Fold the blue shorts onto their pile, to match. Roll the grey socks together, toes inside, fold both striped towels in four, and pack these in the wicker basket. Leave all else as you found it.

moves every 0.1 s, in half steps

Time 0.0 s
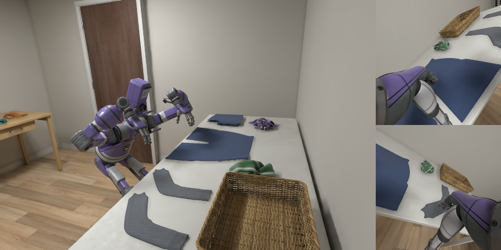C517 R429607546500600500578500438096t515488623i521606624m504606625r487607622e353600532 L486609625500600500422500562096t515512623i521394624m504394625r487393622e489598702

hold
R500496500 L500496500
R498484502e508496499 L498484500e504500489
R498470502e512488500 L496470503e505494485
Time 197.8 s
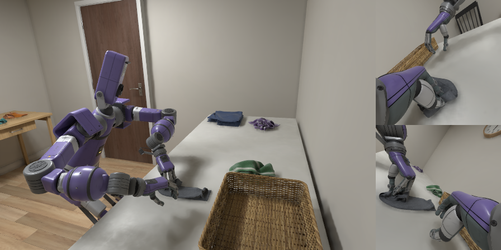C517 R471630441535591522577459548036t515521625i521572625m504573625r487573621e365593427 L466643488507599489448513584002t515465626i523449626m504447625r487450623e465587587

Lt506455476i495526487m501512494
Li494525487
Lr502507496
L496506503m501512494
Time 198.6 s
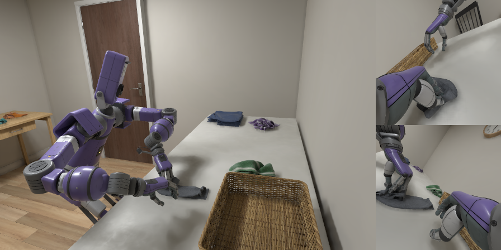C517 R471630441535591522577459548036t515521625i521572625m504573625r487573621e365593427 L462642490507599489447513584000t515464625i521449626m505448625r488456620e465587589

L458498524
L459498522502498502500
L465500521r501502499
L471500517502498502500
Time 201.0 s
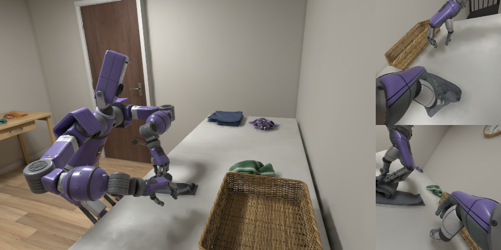C517 R471630441535591522578459548036t515521625i521572625m504573625r487573621e365592427 L457633492485598514430480568000t515464625i521449626m509448625r489458619e463578576

L520494488510486510500
L517496491508490509500
L511500494505492505500
L506502497
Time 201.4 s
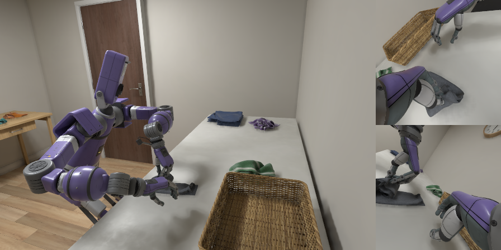C517 R471630441535591522577459548036t515521625i521572625m504573625r487573621e365592427 L460632490478596518426471561000t515464625i521449626m509448625r489458619e461578572

hold
hold
hold
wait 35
L506498497503498504500
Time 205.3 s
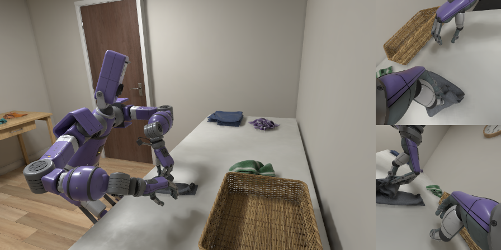C517 R471630441535591522577459548036t515521625i521572625m504573625r487573621e365592427 L460632490478596518426471561000t515464625i521449626m509448625r489458619e461578572

L513496492503496506500e495494485
L520496486505494505500e492494477
L523498484505490507500e489496475
L525498483505490507500
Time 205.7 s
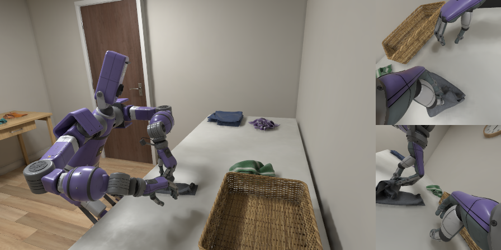C517 R471630441535591522577459548036t515521625i521572625m504573625r487573621e365593427 L464631487473594520425466556000t515464625i521449626m509448625r489458619e460577568

L527500483505490507500
L525504483505490505500
L524508486503490504500
L524510486501492504500
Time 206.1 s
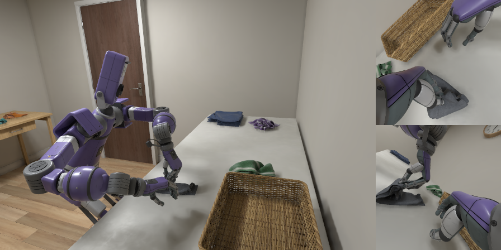C517 R471630441535591522578459548036t515521625i521572625m504573625r487573621e365593427 L469632484467592521422461549000t515464625i521449626m509448625r489458619e457578562

L524514486501492504500
L522516486500492500500
L520518486499494496500
L516518489499496496500
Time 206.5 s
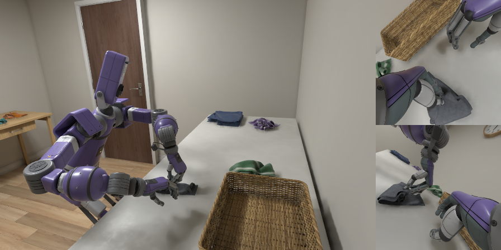C517 R471630441535591522578459548036t515521625i521572625m504573625r487573621e365593427 L473635481466592519420460545000t515464625i521449626m509448625r489458619e454580557

L513516492499496496500
L509514494
L506510497498498498500
L502506500
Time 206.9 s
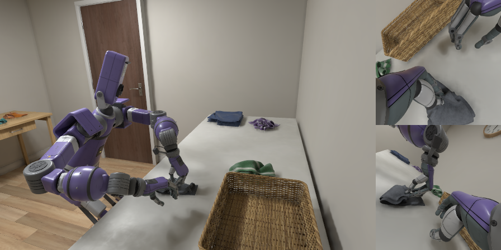C517 R471630441535591522577459548036t515521625i521572625m504573625r487573621e365593427 L475638480467593518419462544000t515464625i521449626m509448625r489458619e453582555

hold
hold
hold
L502500498497500496500t505460479i497523488m496510494r499497501
L506500497497500492500t503480491i499507496m496500497r499491501
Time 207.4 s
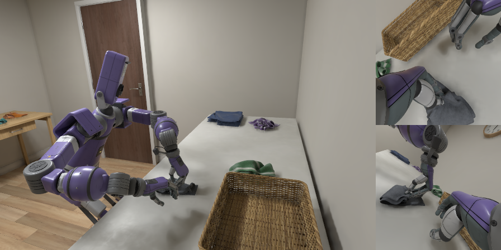C517 R471630441535591522577459548036t515521625i521572625m504573625r487573621e365593427 L476638479467593517418463544000t514463625i521449626m508448625r489457619e453582556

L506500497496500491500t501504498i500488500m497488499r499480503
L506500497496500491500t501514499i499483500m500487499r499478502
L506500497494500491500t501517500i499480499m500484500r500484501
L506500497494500491500i499488499m500490501r500490500
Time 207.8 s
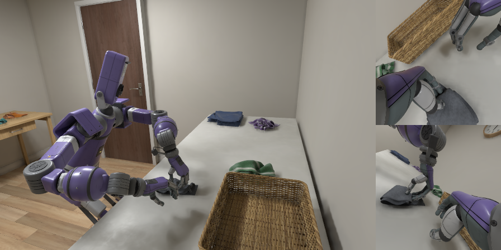C517 R471630441535591522577459548036t515521625i521572625m504573625r487573621e365593427 L477638479474595514416470545024t515473624i521433626m504435624r487435622e454582558

L506502497495500493500t500505500i500496499m500495501r500494500
L506502497497500492500t500500501i500501500
L506502497496500491500
L506500497496500491500e503492506
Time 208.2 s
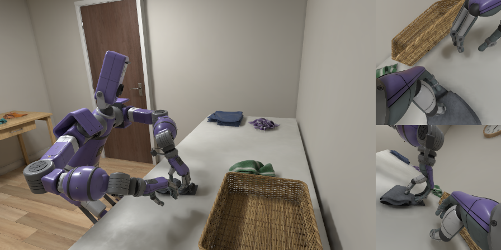C517 R471630441535591522577459548036t515521625i521572625m504573625r487573621e365593427 L478639478480597511414477546033t515477625i521429625m504429625r487430622e455582559

Lt500499500
hold
L500500500
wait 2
L500492500497502494500
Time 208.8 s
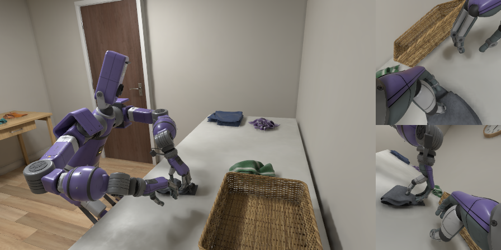C517 R471630441535591522577459548036t515521625i521572625m504573625r487573621e365593427 L479639478482598510414479546032t515477625i521430625m504430625r487429622e456581559

L498482502492504489500e512498520
L495472505489508482500e518500531
L491466508486510478500e520496541
L484468511486514476500
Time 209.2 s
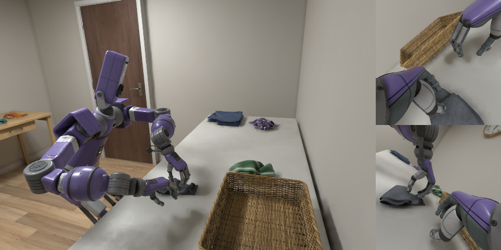C517 R471630441535591522577459548036t515521625i521572625m504573625r487573621e365593427 L479634478494600504415493552032t515476625i521430625m504430625r487429622e459580565

L476470514486514478500
L469480518487514482500
L469484518489512484500
L475492517492508489500
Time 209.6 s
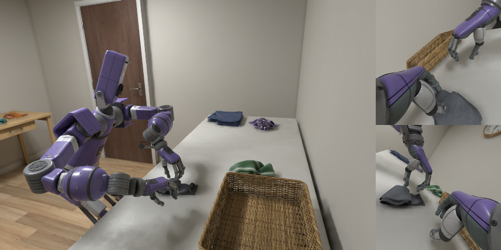C517 R471630441535591522577459548036t515521625i521572625m504573625r487573621e365592427 L474629481508600494420510559032t515476625i521430625m504430625r487429622e462578574

L480496512495506493500
hold
L496500503
L500500500
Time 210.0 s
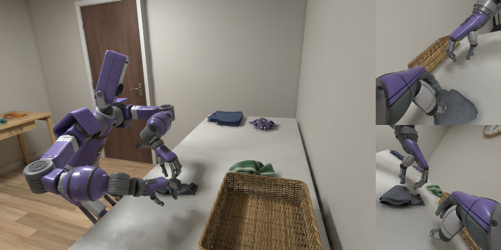C517 R471630441535591522577459548036t515521625i521572625m504573625r487573621e365592427 L471628483511599491422514561032t515476625i521430625m504430625r487429622e463578577

hold
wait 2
L492502503500500498500t500504500i500496500m500496500r500496500
L483502507497502496500
L472508513495502493500e504502511
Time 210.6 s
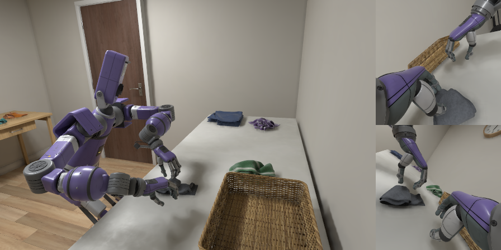C517 R471630441535591522577459548036t515521625i521572625m504573625r487573621e365592427 L469628483512599490423515561037t515479625i521427625m504427625r487427622e463579577

L466514514493502493500e504504511
L468524514495502493500
L475532511495502495500
L483540509497500496500
